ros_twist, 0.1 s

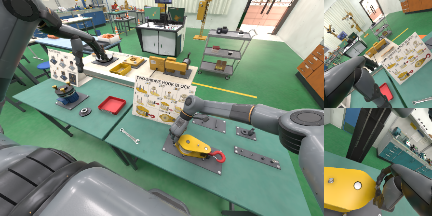R 430 66 871, 0 -1 -100, -91 41 0, 1, tips 17 33 107, 25 58 109, 6 44 74, -13 40 66. L 405 452 1246, 0 0 -100, -100 0 0, 96, tips 17 13 122, 29 -106 123, 6 -107 125, -18 -107 121. Base. Camera 124 32 1438, 62 27 -73, 40 -92 0

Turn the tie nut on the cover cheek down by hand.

right_twist: {linear: {x: 0.009, y: -0.001, z: 0.000}, angular: {x: -0.01, y: 0.00, z: -2.04}}
right_gripper: {position: 0.000}
right_thumb: {thumb_x: 0.003, thumb_y: 0.012, thumb_z: -0.006}
right_index: {index_x: 0.000, index_y: 0.000, index_z: 0.000}
right_middle: {middle_x: 0.000, middle_y: 0.000, middle_z: 0.000}
right_ring: {ring_x: 0.000, ring_y: 0.000, ring_z: 0.000}
left_twist: {linear: {x: 0.000, y: 0.000, z: 0.000}, angular: {x: 0.00, y: 0.00, z: 0.00}}
left_gripper: {position: 0.096}
left_thumb: {thumb_x: 0.000, thumb_y: 0.000, thumb_z: 0.000}
left_index: {index_x: 0.000, index_y: 0.000, index_z: 0.000}
left_middle: {middle_x: 0.000, middle_y: 0.000, middle_z: 0.000}
left_ring: {ring_x: 0.000, ring_y: 0.000, ring_z: 0.000}
cmd_vel: {linear: {x: 0.000, y: 0.000}, angular: {z: 0.00}}
